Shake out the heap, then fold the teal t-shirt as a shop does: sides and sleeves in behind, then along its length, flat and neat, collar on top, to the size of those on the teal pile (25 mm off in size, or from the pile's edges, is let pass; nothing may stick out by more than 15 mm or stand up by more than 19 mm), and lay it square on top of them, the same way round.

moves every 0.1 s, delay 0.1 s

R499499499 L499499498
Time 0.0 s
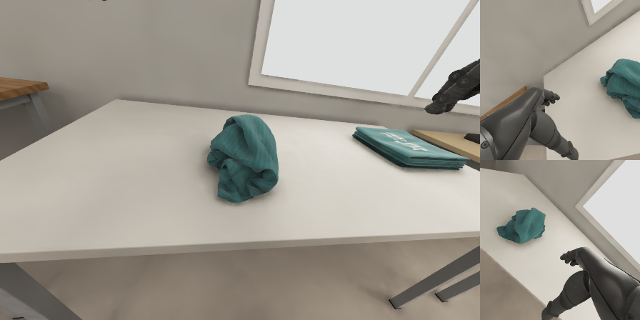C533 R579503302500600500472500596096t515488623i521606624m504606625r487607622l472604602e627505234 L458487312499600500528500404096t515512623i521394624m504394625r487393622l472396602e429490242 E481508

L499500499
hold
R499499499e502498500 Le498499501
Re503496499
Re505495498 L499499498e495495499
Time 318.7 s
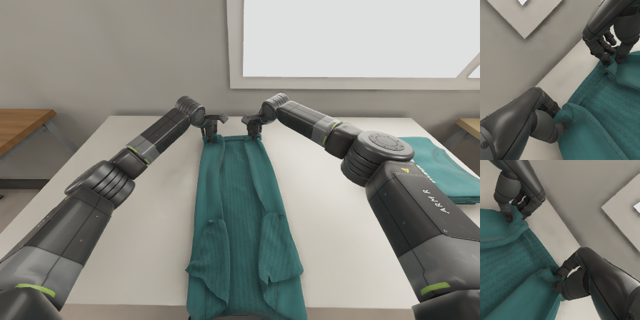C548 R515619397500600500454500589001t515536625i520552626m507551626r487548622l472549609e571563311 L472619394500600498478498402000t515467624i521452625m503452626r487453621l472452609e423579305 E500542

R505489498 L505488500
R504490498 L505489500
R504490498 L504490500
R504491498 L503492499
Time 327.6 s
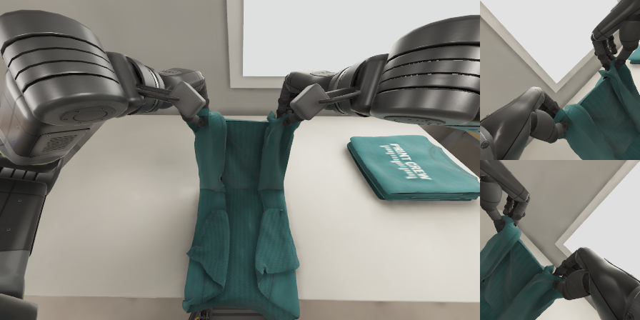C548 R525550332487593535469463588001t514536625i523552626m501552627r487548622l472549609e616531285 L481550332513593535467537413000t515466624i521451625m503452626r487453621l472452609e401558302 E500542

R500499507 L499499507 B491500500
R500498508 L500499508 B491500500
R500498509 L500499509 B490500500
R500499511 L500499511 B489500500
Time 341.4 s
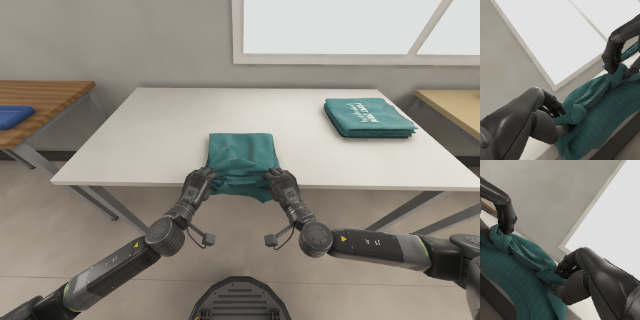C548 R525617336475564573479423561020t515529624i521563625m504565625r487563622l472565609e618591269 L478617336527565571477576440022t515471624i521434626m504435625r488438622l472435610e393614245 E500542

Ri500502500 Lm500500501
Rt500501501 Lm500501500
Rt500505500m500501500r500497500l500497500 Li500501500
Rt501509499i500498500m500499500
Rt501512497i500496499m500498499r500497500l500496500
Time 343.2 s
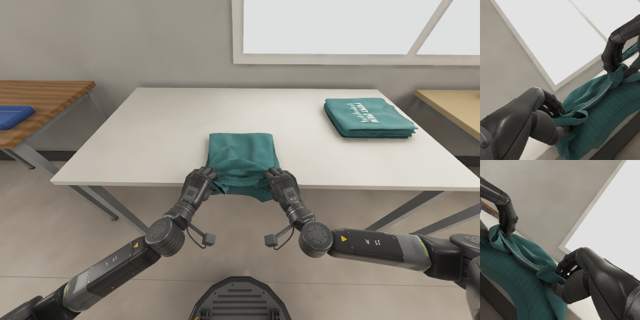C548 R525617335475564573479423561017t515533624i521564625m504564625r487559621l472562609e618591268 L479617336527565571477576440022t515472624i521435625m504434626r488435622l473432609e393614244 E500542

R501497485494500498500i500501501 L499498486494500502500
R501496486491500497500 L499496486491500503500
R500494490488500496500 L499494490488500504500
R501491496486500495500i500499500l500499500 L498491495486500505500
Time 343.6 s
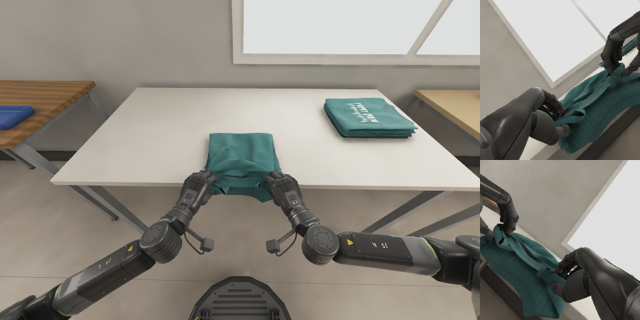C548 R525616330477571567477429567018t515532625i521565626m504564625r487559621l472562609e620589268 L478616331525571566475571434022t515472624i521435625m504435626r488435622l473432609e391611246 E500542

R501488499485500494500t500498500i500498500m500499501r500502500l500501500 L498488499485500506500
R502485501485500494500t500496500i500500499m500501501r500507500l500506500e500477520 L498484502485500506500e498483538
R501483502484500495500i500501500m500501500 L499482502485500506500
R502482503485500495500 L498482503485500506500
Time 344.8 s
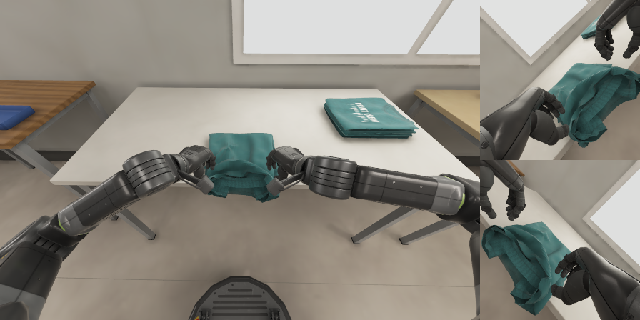C548 R528601335492597522469476592022t515529625i521566626m504565625r487566621l472568609e617568285 L475601335508597522465523409022t515472624i521435625m504435626r488434622l473432609e395595281 E500542

L500496501
hold
L500499499500500500500
hold
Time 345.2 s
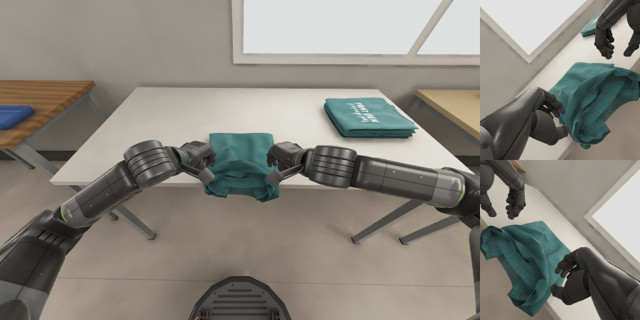C548 R528600336493598520468479593022t515529625i521566626m504565625r487566621l472568609e616566286 L475600337508598519465521409022t515472624i521435625m504435626r488434622l473432609e396594283 E500542

B498500500
B488500500
B473500500
B464500501
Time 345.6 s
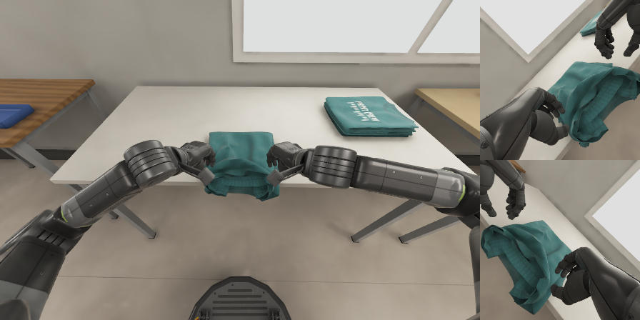C549 R528601335493598519468480593022t515529625i521566626m504565625r487566621l472568609e616566285 L475601336508598519465520408022t515472624i521435625m504435626r488434622l473432609e396594282 E500542

B466500501
B478500500
hold
hold
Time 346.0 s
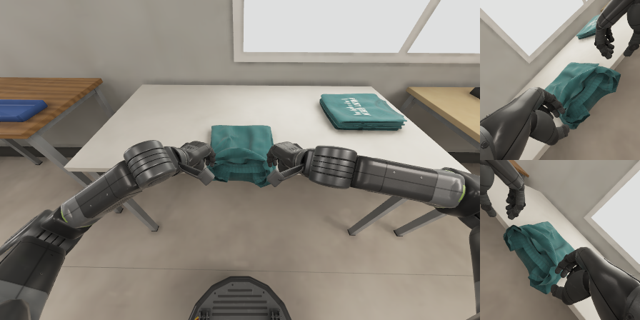C548 R528599337493598521468478592022t515528625i521566626m504565625r487566621l472568609e617566289 L475599338508598520465522409022t515472624i521435625m504435626r488435622l473432609e396594286 E500542

hold
hold
hold
hold
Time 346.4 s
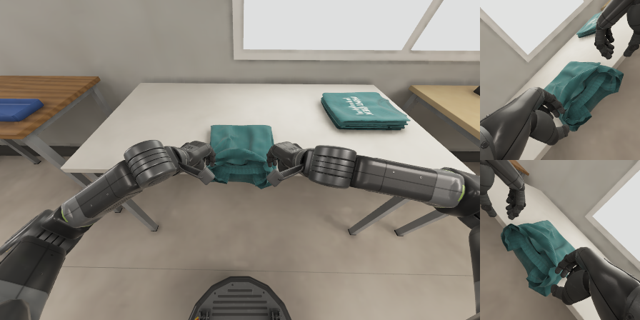C548 R528600336493598520468479593022t515528625i521566626m504565625r487566621l472568609e616566285 L475600336508598519465520409022t515472624i521435625m504435626r488434622l473432609e396594282 E500542

hold
hold
R500499502t500498500i500502500m500502500r500502500l501502500 L502499504500497500500t500503500i500497500m500497500r500497500l500498500
R501498503t500492500i500508500m500508500r500508500l501508500 L503499507501493500500t500508500i500492500m500492500r500491500l500492500
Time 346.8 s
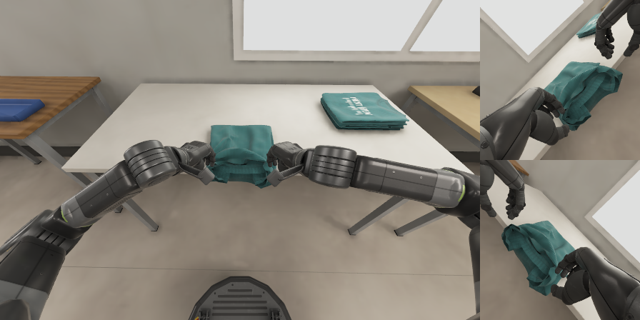C548 R528600336493598520468479593022t515528625i521566626m504565625r487566621l472568609e616566286 L475600337508598519465521409022t515472624i521435625m504435626r488434622l473432609e396594283 E500542

R501498505501500500500t500491500i500508500m500509500r500509500l500509500 L505499511501489500500t500508500i500491500m500492500l500492500
R502498506i500506500 L507501514501486500500t500506500i500494500l500494500
R502498507 L507501515501485500500
R502498508 L507502515501484500500
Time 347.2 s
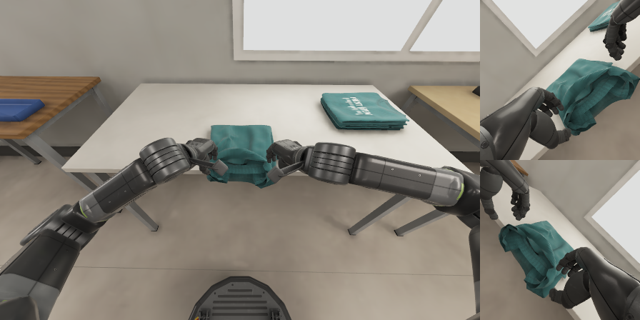C548 R529600338493598520468479592039t515520625i521574626m504574625r487575622l472577609e616566286 L477601342505598521480522404039t515480624i521426625m504426626r488426622l472424609e402595287 E500542

R502498508501500501500 L505503513502484500500
R501498508 L505504512502484500500
R502498508501500500500 L503504510502485501500
R501498508501500500500 L502506509501486501500
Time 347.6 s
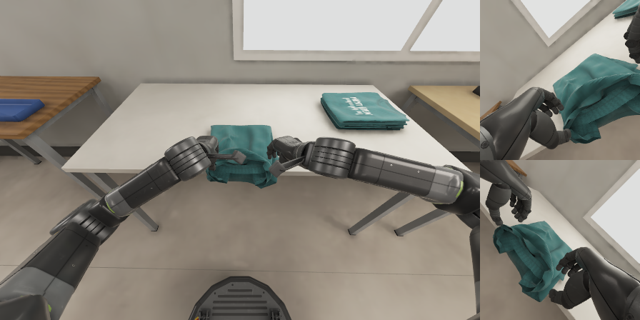C548 R529600342493597521468478592040t515519624i521574626m504574625r487575622l472577609e616566286 L479602348500597523502523403039t515480624i521426625m504426626r488426622l472424609e411597291 E500542

R501498508 L501511509501491500500
R501498508501500500500 L500517508
R501498508 L499521505
R501498507 L499521503500500500500e496505494
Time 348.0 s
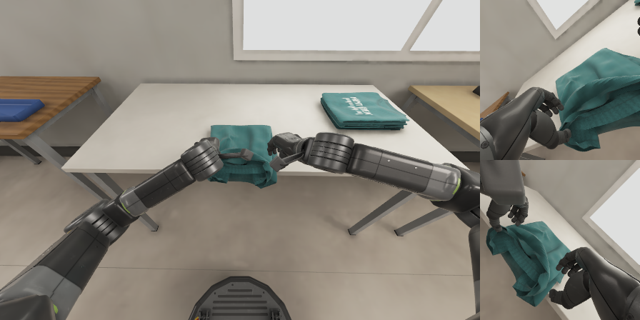C548 R530599346493597522468477592040t515519624i521574626m504574625r487575622l472577609e616566286 L480608351497597524512524404039t515480624i521426625m504426626r488426622l472424609e416600292 E500542

R501498506 L499517502
R501499504501500500500 L499512501
R500499502 L499506500
hold
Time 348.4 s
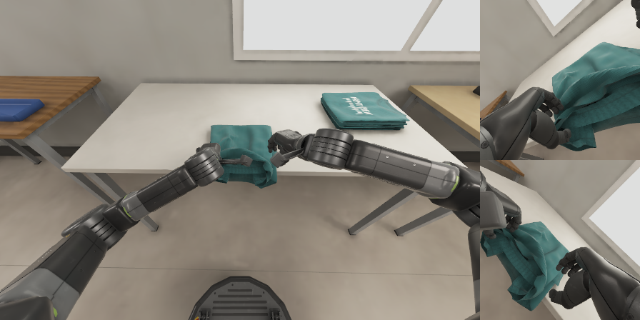C548 R531599348492597523468476592040t515519624i521574626m504574625r487575622l472577609e616566286 L480614352497597524512524404039t515480624i521426625m504426626r488426622l472424609e415601290 E500542

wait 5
R499499498
hold
L500499499
hold
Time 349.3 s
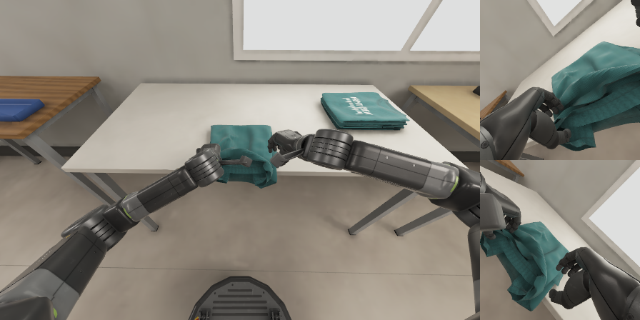C548 R531599348492597523468476592040t515519624i521574626m504574625r487575622l472577609e616566286 L480614352497597524512524404039t515480624i521426625m504426626r488426622l472424609e415602289 E500542

hold
L500501499t500496500i500503500m500503500r500503500l500503500
L500503499t500494500i500505500m500505500r500506500l500505500
L499503499i500505500m500505500l500505500
L499501499t500495500i500505500m500505500r500506500l500505500
L499499498t500496500i500505500m500505500r500506500l500505500
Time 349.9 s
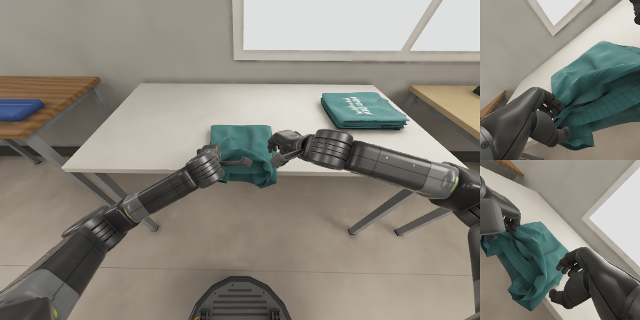C548 R531599348492597523468476592040t515519624i521574626m504574625r487575622l472577609e616566286 L480616352497597524512524404030t515476624i521430625m504430626r488431622l472428609e415602289 E500542

Lt500496500i500505500m500506500r500506500l500505500
Lt500496500i500506500m500506500r500506500l500505500
L499499498t500496500i500506500m500506500r500506500l500505500
Lt500496500i500506500m500506500r500506500l500505500
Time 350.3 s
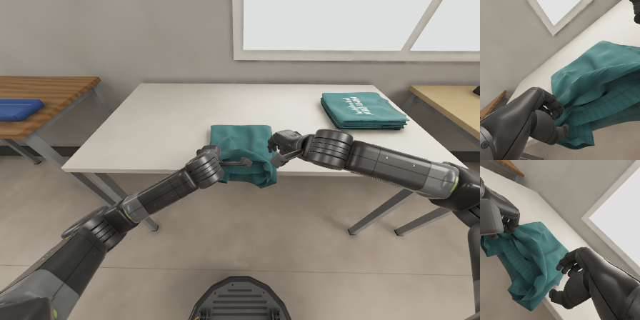C548 R531599348492597523468476592040t515519624i521574626m504574625r487575622l472577609e616566286 L480616352497597524512524404019t515471624i521436626m504437626r488438622l472434609e415602289 E500542

L500499498t500495500i500506500m500506500r500506500l500505500
L500499498t500495500i500506500m500506500r500506500l500505500
Lt500495500i500506500m500506500r500506500l500505500
Lt500495500i500507500m500506500r500506499l500505500
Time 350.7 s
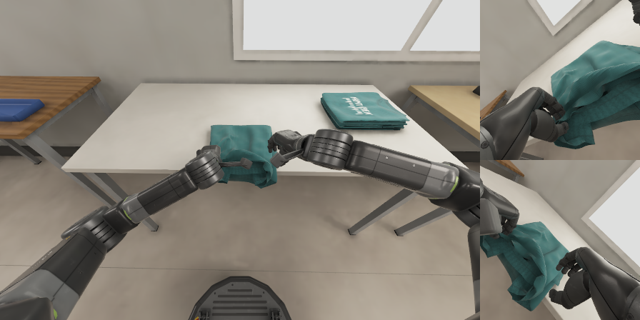C548 R531599348492597523468476592040t515519624i521574626m504574625r487575622l472577609e616566286 L480616352497597524512524404009t515467625i521442626m504443626r488444622l472439609e415602289 E500542

L499499498t500495500i500507499m500506499r500506499l501506500
Lt500494499i500508498m500506499l501506500
L500499498t500492499l500506500
L500499498t501489497i499507498m500503499l500504500
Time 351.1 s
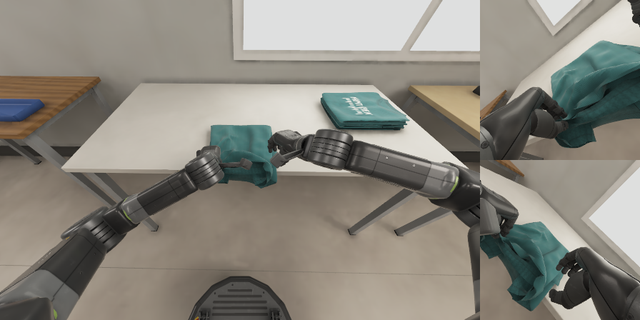C548 R531599348492597523468476592040t515519624i521574626m504574625r487575622l472577609e616566286 L480616351497597524512524404000t515464625i522447626m504450626r488452621l472447609e415602288 E500542

Lt502476491i498513495m500506496
Lt504464483i497520491m501510494
Lt505462481i497522490m501511494
hold
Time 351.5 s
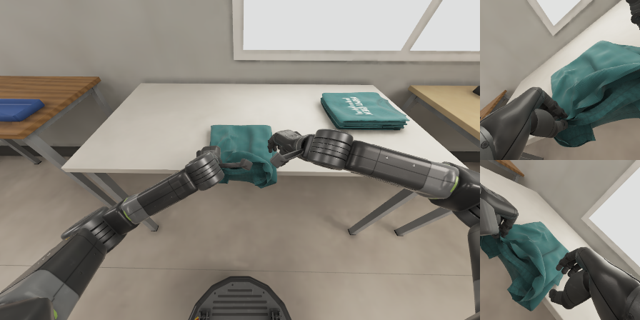C548 R531599348492597523468476592040t515519624i521574626m504574625r487575622l472577609e616566286 L480616351497597524512524404000t514463625i522449626m504450626r488453621l472451609e415603288 E500542

hold
hold
L499498497502501500500
L499498495504502500500
L499499492507503501500
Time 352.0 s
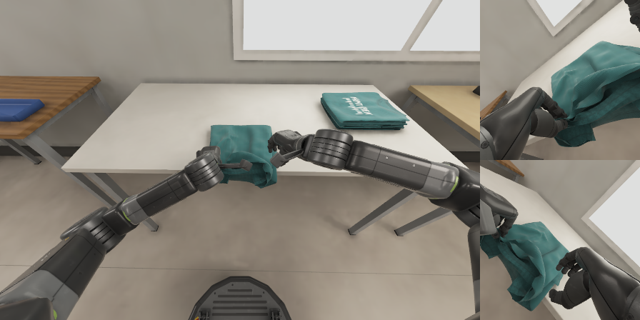C548 R531599348492597523468476592040t515519624i521574626m504574625r487575622l472577609e616566286 L480615351497597525511526404000t515462625i521449626m505450626r488453621l472451609e414603288 E500542

L498499491509504501500
L498499491510504501500
L498499491511504500500
L498499490511504500500
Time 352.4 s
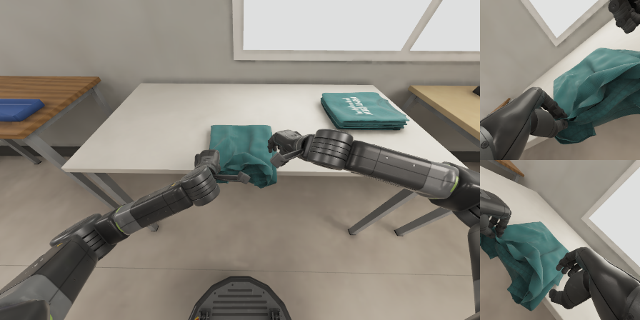C548 R531599348492597523468476592040t515519624i521574626m504574625r487575622l472577609e616566286 L479615348498593537506537407000t515462625i521449626m505450626r488453621l472451609e410604285 E500542

L498500490510505501500
L498500491510505500500
L498501491510505499500
L497502491510505499500e483499485
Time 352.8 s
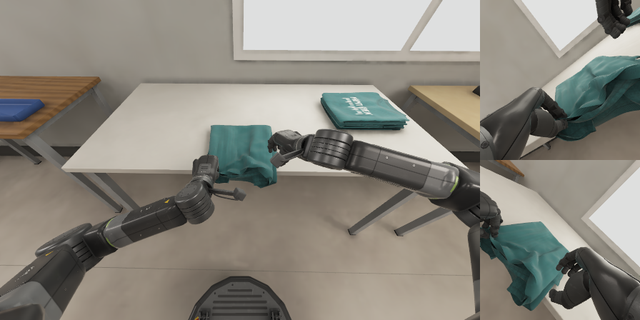C548 R531599348492597523468476592040t515519624i521574626m504574625r487575622l472577609e616566286 L479615345500587550500550413000t515462625i521449626m505450626r488453621l472451609e405605279 E500542

L497502491510506499500
L497502491510506500500
L497504491510505500500
L497504492510505499500
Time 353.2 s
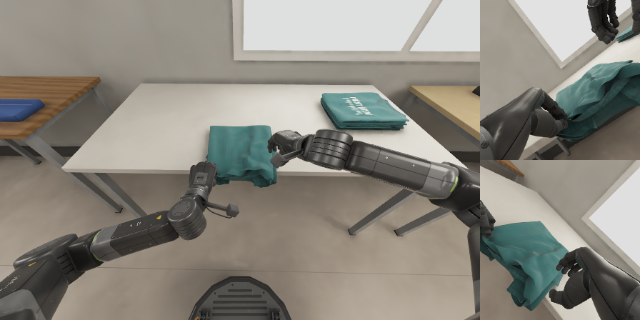C548 R531599348492597523468476592040t515519624i521574626m504574625r487575622l472577609e616566286 L478616342505579561494561421000t515462625i521449626m505450626r488453621l472451609e399605273 E500542

L497504492510505499500
L498503493508505499500
L498503494506504500500
hold
